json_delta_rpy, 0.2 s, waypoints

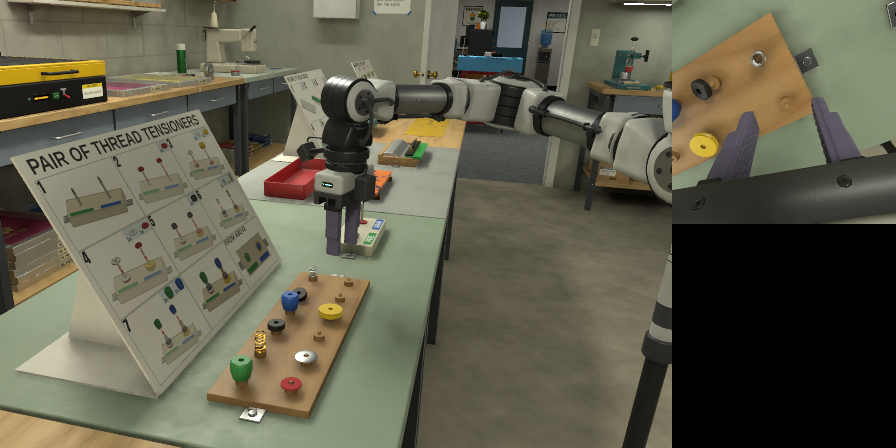R 705 -140 82, 1 -1 -100, -54 -84 0, 48. Camera 781 711 399, -7 -94 -32, -100 7 3

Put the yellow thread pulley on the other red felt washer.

{"arm": {"position": {"x": 9.4, "y": 52.5, "z": -6.0}, "rotation": {"roll": 0.2, "pitch": -0.1, "yaw": 0.1}}}
